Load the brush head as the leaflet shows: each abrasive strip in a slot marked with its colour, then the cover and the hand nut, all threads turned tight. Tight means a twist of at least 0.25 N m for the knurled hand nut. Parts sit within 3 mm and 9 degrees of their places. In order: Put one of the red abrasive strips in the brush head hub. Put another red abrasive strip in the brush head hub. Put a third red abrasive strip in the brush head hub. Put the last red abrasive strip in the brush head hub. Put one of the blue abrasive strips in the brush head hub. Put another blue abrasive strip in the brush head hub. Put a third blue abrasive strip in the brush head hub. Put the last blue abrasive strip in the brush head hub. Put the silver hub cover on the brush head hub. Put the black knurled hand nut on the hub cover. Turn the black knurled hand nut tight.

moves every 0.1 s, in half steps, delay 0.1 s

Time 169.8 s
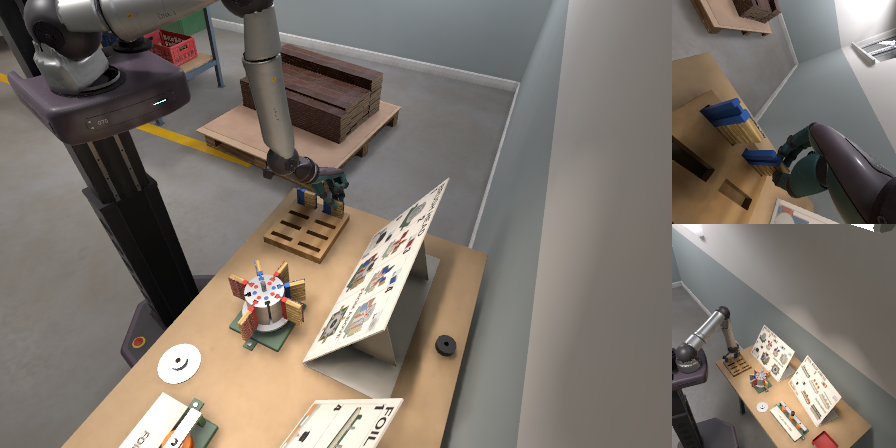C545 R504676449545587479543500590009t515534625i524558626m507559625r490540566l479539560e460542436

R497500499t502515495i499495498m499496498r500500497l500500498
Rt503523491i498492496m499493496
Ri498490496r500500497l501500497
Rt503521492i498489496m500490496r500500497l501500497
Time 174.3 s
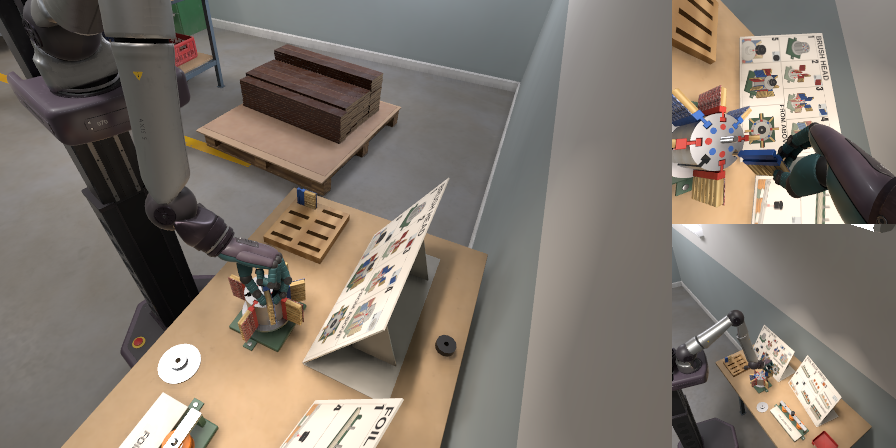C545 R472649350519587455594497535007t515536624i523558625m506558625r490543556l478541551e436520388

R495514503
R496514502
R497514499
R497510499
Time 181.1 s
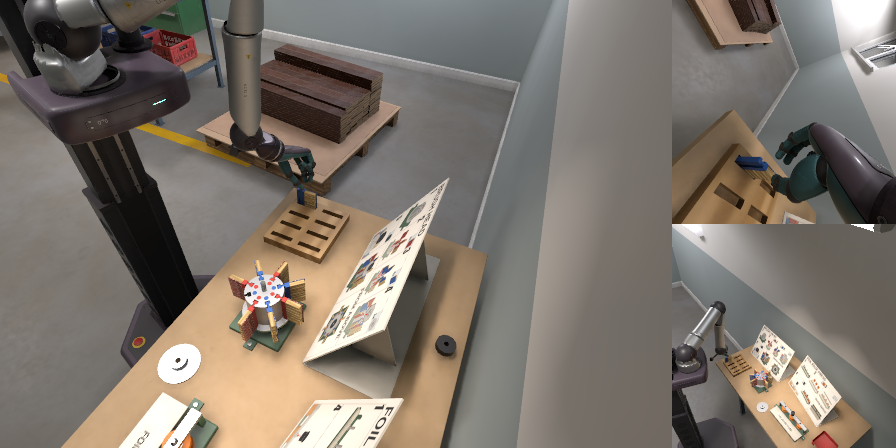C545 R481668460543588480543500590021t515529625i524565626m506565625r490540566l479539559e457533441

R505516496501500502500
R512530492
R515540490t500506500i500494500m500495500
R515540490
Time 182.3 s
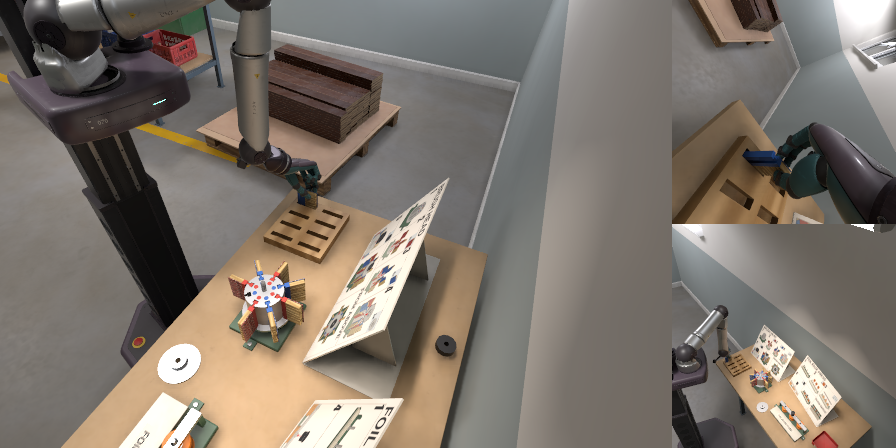C545 R485676458542589480543500590007t514536624i524558626m507559625r490540565l479540558e460541439

Rr500500497l501500498
Rr500500497l501501498
Rr500500497l500501498
R497490499
R497474499r500500497l500500498
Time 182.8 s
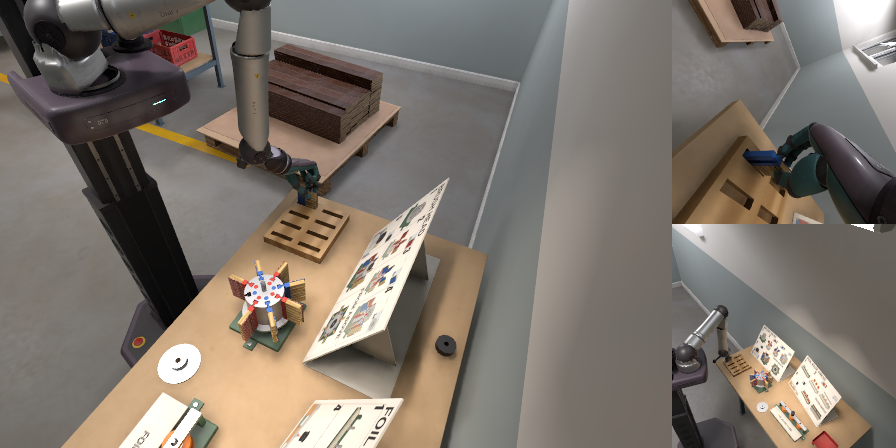C545 R484676458542589480543500590007t514537624i524558626m506559625r490540561l479540555e460541439

R498444501
R498408501
R496382495500504500500r500501498l500501498
R489370483500510500500
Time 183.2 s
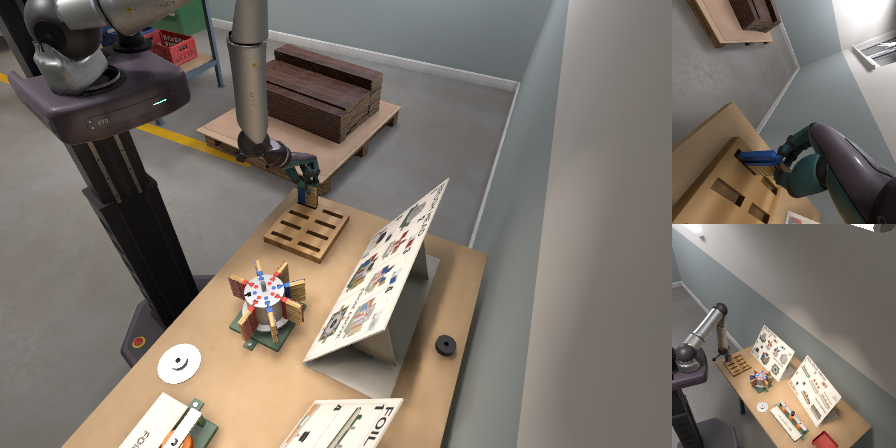C545 R485667458542589480543500590007t514537624i524558626m506559625r491540558l479540553e456529438

R481382460504526500500
R471406432510544502500r499502499
R464438408513560500500
R462466394513570500500
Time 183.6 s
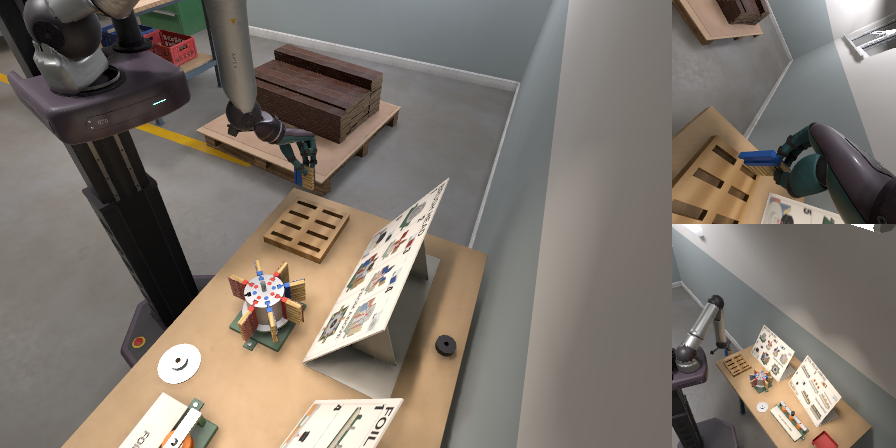C545 R482648450538589477557497582007t514537624i524558626m506559625r490542556l478541551e447513433

R460484391513574498500
R460492391510574497500
R458494391509574496500e501508475
R457496390506574495500
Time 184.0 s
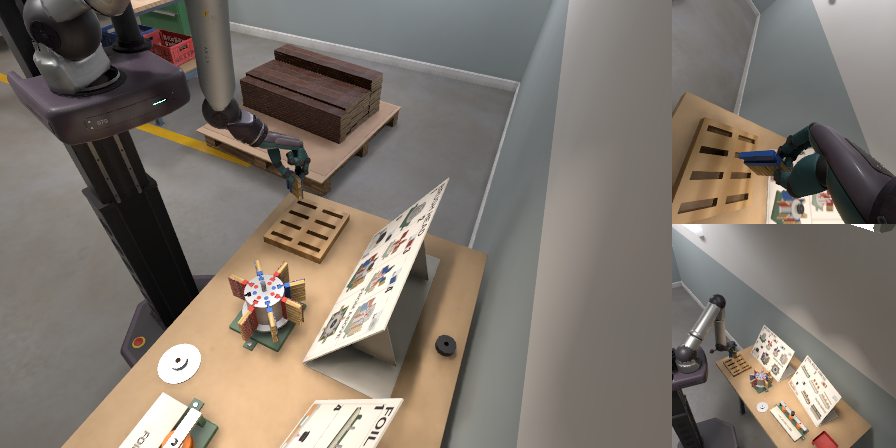C545 R476645434529591471582492556007t514537624i524558626m506559625r490542556l478541551e446512428

R458496391506574495500
R460496391505574496500
R461494392501574497500
R461494392499576498500i497488495r500501500
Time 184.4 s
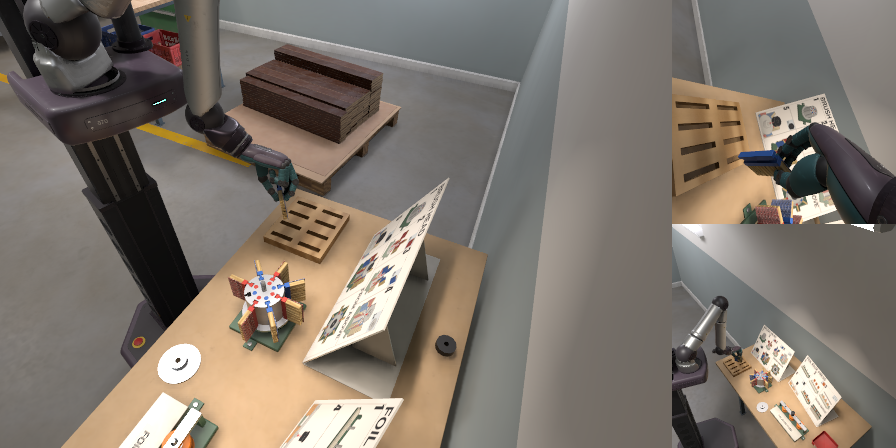C545 R469645414516592464599488512007t514537624i524558626m506559625r490542556l478541551e446513422

R462494394497576499500
R462496394496576502500
R464496395497574504500
R465496397496574506500
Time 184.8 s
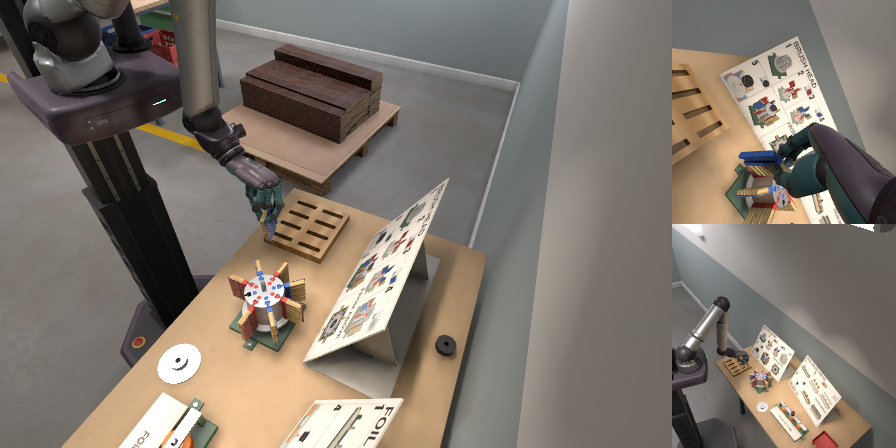C545 R462644396499592460594488469007t514537624i523558625m506559625r490543556l478541551e445512420

R466494399498574510500
R466494399497574512500
R466494399499574512500
R468496398501574511500e500504491
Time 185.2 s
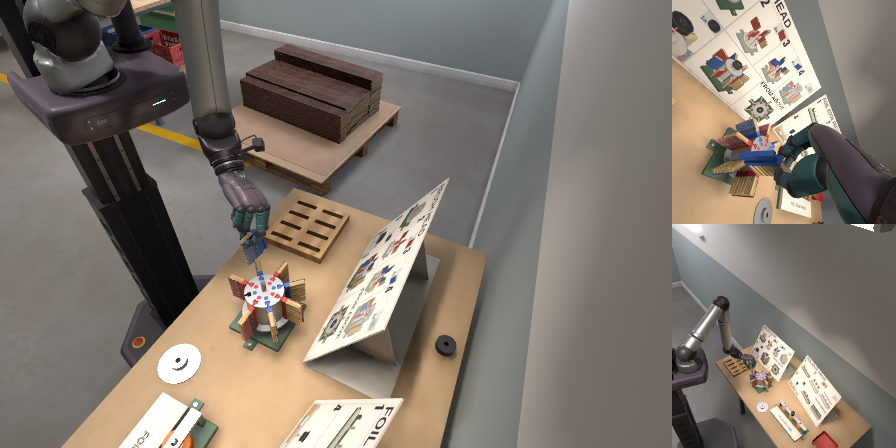C545 R456644378478591464574491433007t514537624i523558625m506559625r490543556l478541551e444510421

R470498403503570510500e502510477
R473504413503564510500e501518462
R479514435504548507500e507526459
R485528461503530505500e513534467
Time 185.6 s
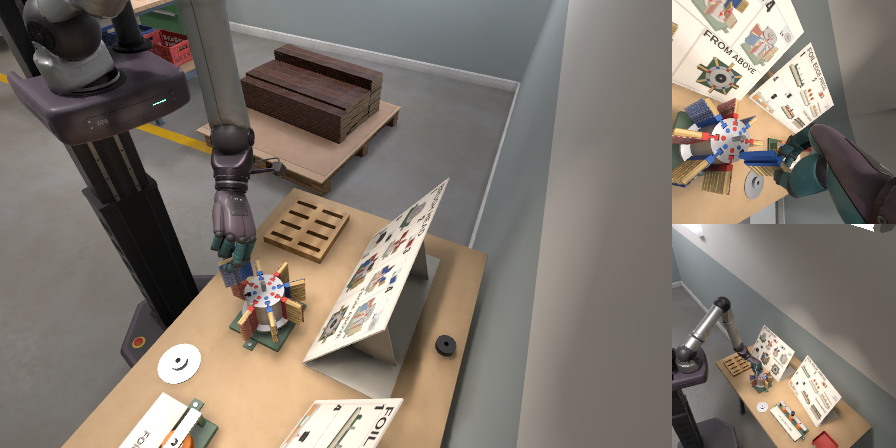C545 R451644363461589477543496410007t514537624i523558625m506559625r490543556l478541551e445513415

R491528482501514502500
R495520494
hold
hold
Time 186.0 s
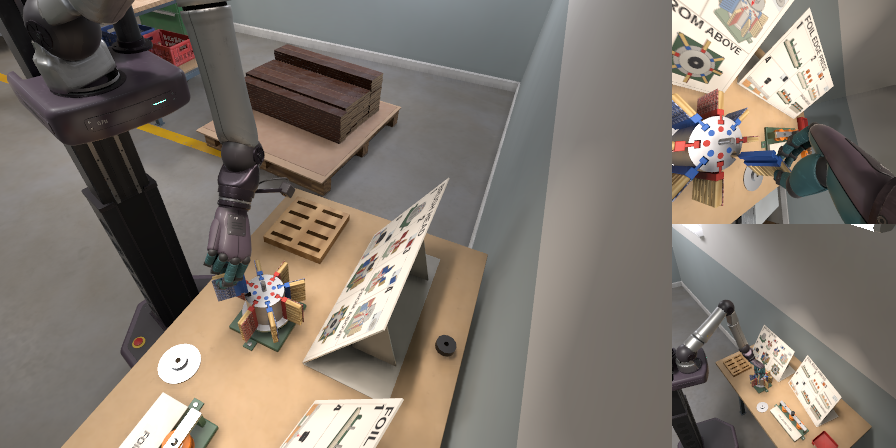C545 R450648360457589482534497406007t514537624i523558625m506559625r490543556l478541551e446516413

hold
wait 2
R498500501500502500500
R498504501502504499500
R499506503
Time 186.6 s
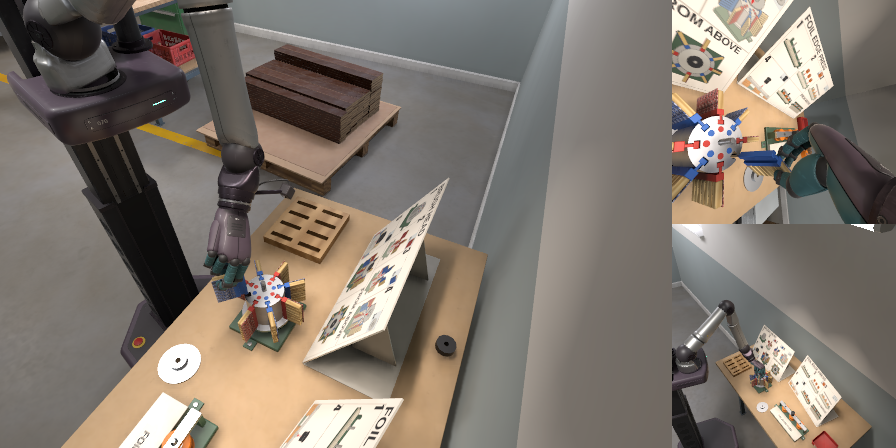C545 R450648360457589482534497406007t514537624i523558625m506559625r490543556l478541551e446517413

R499508503504506498500
R499510503
R498512501
R496514500
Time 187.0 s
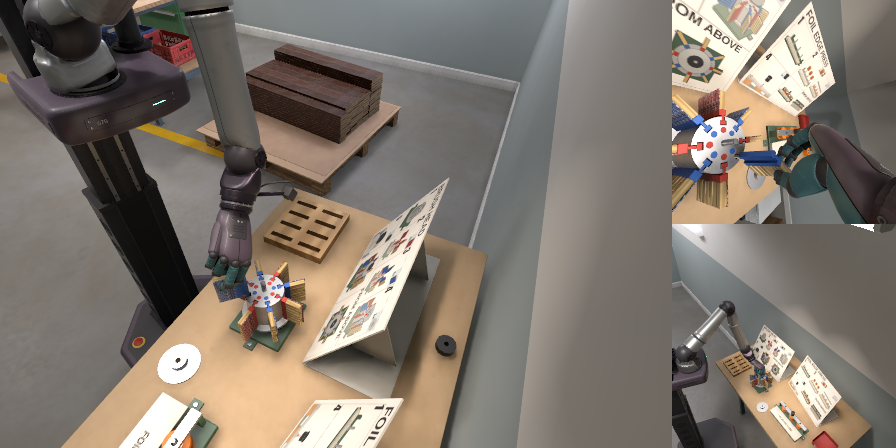C545 R450649360457589484531498405007t514537624i523558625m506559625r490543556l478541551e447517412

R496514500
R496514500
R498512501
hold
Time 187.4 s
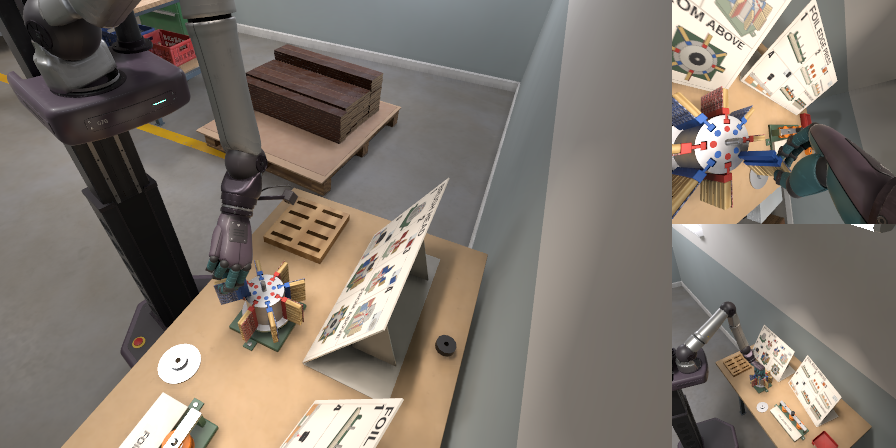C545 R450652360457589485531498405007t514537624i523558625m506559625r490543556l478541551e448520412

hold
hold
hold
R496510500
R496522500
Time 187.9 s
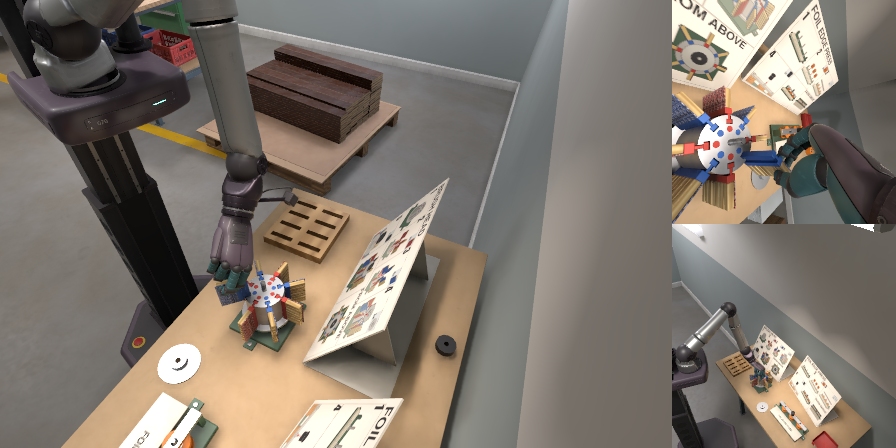C545 R450653360457589484531498405007t514537624i523558625m506559625r490543556l478541551e448521411

R497542499
R497554499
R497560499
R497556499499502498500
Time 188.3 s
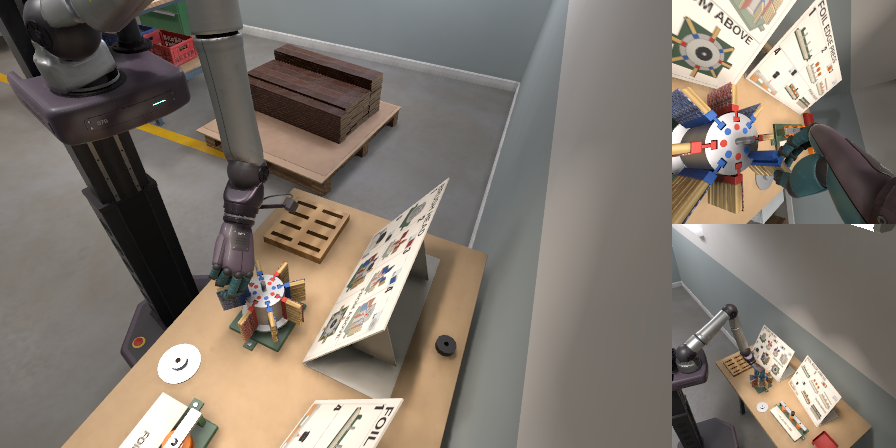C545 R450660360457589484531498405007t514537624i523558625m506559625r490543556l478541551e452528410

R496548500
R496534500t503515495i499491497m500492497
R495522498t501505498i500497499m500497499
Rt500499500i500501500m500501500
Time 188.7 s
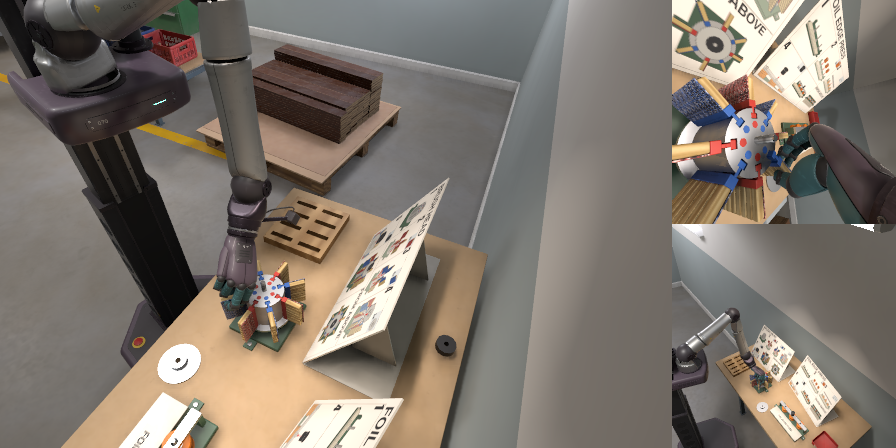C545 R450667360458589485530498405007t514536624i524558625m506559625r490543556l478541551e454534410

Rt500497500i500503500m500504500
R496500500t500496500i500505500m500506500
R496500500t500493500i500507500m500507500r500499502l500500503
Rt500495500i500505500m500503500r500498506l500499503
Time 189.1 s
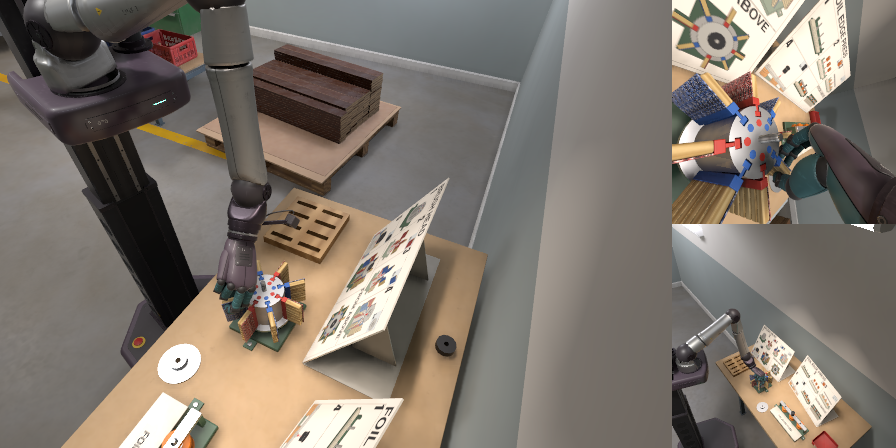C545 R450669360458589485530498405015t514532624i524561625m506563625r490543556l478541551e454535410

Rr500499504l501498506
Rt501500500l500499504
R498490501r500498504l500500503
R497476499l500500502
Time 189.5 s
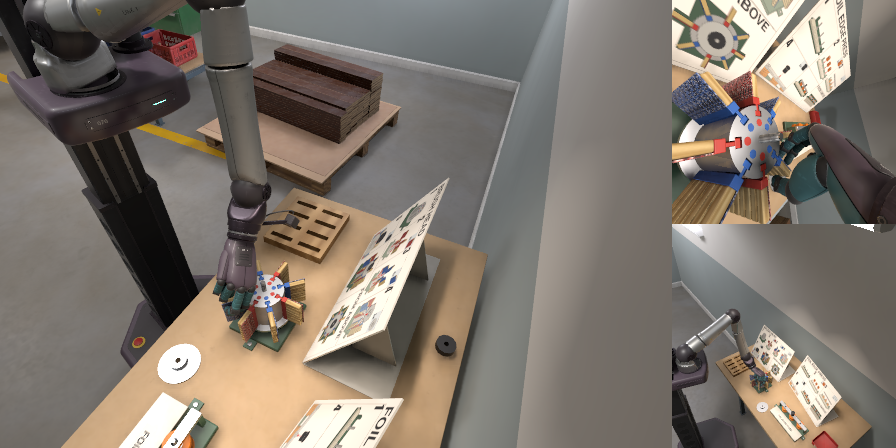C545 R450669360458589485530498405022t515528624i524565625m506565625r490542561l478540557e454535410

R497448499e485452510
R497418499r500500502e472424511
R498408501l500500501e466414512
R496418500r500501501e466424508
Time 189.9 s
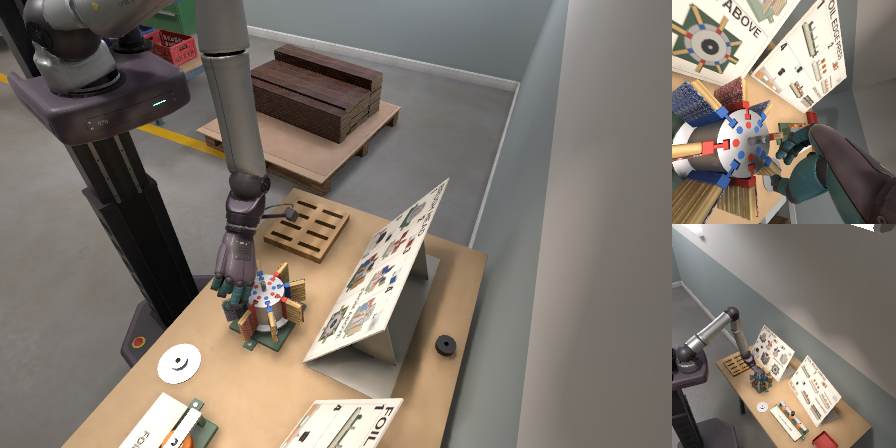C545 R450662360458589484530498405022t515529624i524565625m506565625r490539565l478540558e452529411

R496444500
R496470500l501499501
R497486499
hold
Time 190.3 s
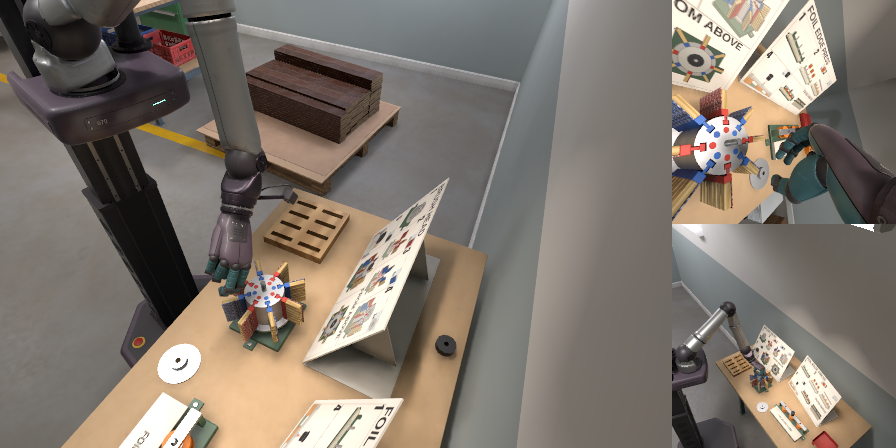C545 R450651360458589484530498405022t515529624i524565625m506565625r490540566l479539560e447518412

hold
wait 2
Rt500496501i500506501m500496498
Rt500483502i498519502m499485486
Rt500471501i496529501m500477466
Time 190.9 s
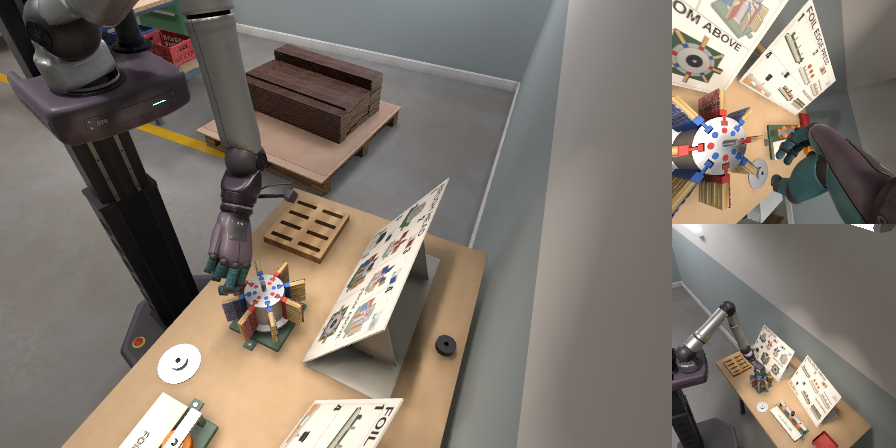C545 R450650360458589485530498405024t515527625i524568626m506563624r490540566l479539560e447518412

Rt500466498i493529498m501482459
Rt500473497i494522497m501493468
Ri495513497
Rm500500494
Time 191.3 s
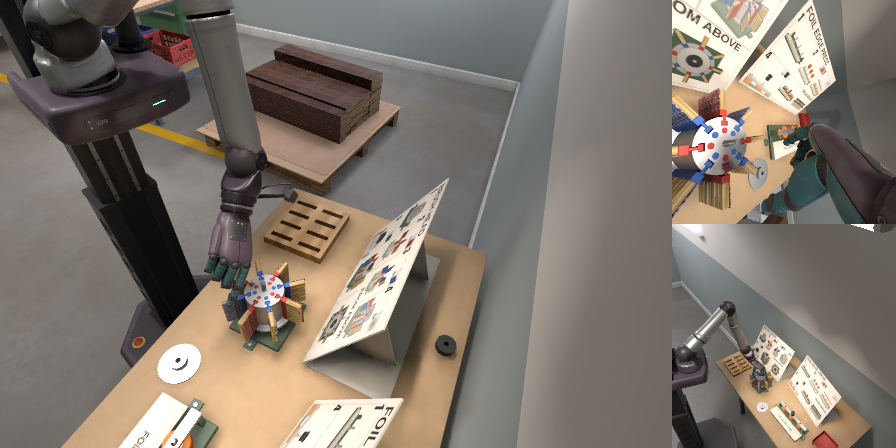C545 R450650360458589485530498405067t515491624i517602625m506542580r490540566l479539560e447518412

Rm500501496
R496500500m500501496
R491500495501504493500
R484500490501508484500
